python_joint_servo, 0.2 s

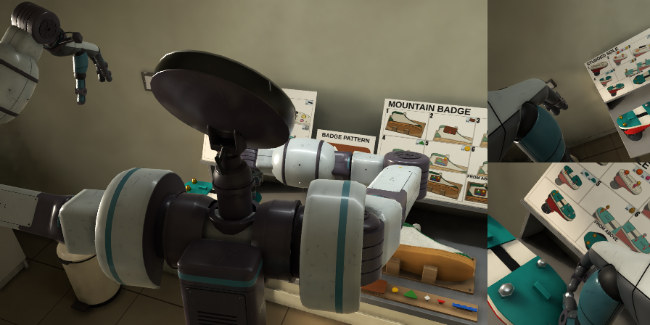R joints 80 19 -89 106 34 -85 83, 625 140 208, 1 0 -100, 100 9 1, 2, tips 24 42 134, 27 73 136, 9 56 80. L joints -3 90 57 114 93 -97 24, 454 521 681, 0 0 -100, -100 0 0, 119, tips 21 14 152, 30 -130 154, 6 -130 154. Torso joints 558. Base. Camera -634 -244 1216, 79 26 -56, 24 -96 -10
right.servo_j([1.403, 0.324, -1.552, 1.848, 0.593, -1.492, 1.456])
right.gripper.move(0.002)
right.move_thumb(0.024, 0.042, 0.134)
right.move_index(0.027, 0.073, 0.136)
right.move_middle(0.009, 0.056, 0.080)
left.servo_j([-0.056, 1.565, 0.990, 1.996, 1.620, -1.685, 0.424])
left.gripper.move(0.119)
left.move_thumb(0.021, 0.014, 0.152)
left.move_index(0.030, -0.130, 0.154)
left.move_middle(0.006, -0.130, 0.154)
torso.move(0.558)
base.move(0.000, 0.000, 0.000)

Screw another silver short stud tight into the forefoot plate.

right.servo_j([1.403, 0.324, -1.552, 1.848, 0.592, -1.491, 1.456])
right.gripper.move(0.004)
right.move_thumb(0.025, 0.040, 0.134)
right.move_index(0.027, 0.075, 0.136)
right.move_middle(0.009, 0.055, 0.081)
